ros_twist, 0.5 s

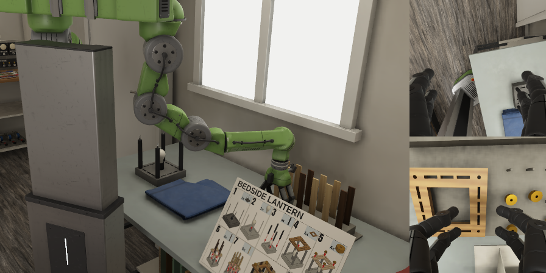R 292 -549 108, 0 0 -100, -50 -86 0, 56, tips 19 -36 147, 18 36 146, -18 36 146, -18 -35 147. L 470 421 340, 0 -1 -100, 75 -66 0, 126, tips 18 74 147, 18 -74 147, -18 -74 147, -18 74 147. Base. Camera -1012 -714 826, 89 30 -34, 34 -94 4

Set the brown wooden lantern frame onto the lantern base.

right_twist: {linear: {x: -0.003, y: 0.002, z: -0.078}, angular: {x: 0.00, y: 0.00, z: -0.04}}
right_gripper: {position: 0.055}
right_thumb: {thumb_x: 0.000, thumb_y: 0.000, thumb_z: 0.000}
right_index: {index_x: 0.000, index_y: 0.000, index_z: 0.000}
right_middle: {middle_x: 0.000, middle_y: 0.000, middle_z: 0.000}
right_ring: {ring_x: 0.000, ring_y: 0.000, ring_z: 0.000}
left_twist: {linear: {x: 0.000, y: 0.000, z: 0.000}, angular: {x: 0.00, y: 0.00, z: 0.00}}
left_gripper: {position: 0.126}
left_thumb: {thumb_x: 0.000, thumb_y: 0.000, thumb_z: 0.000}
left_index: {index_x: 0.000, index_y: 0.000, index_z: 0.000}
left_middle: {middle_x: 0.000, middle_y: 0.000, middle_z: 0.000}
left_ring: {ring_x: 0.000, ring_y: 0.000, ring_z: 0.000}
cmd_vel: {linear: {x: 0.000, y: 0.000}, angular: {z: 0.000}}
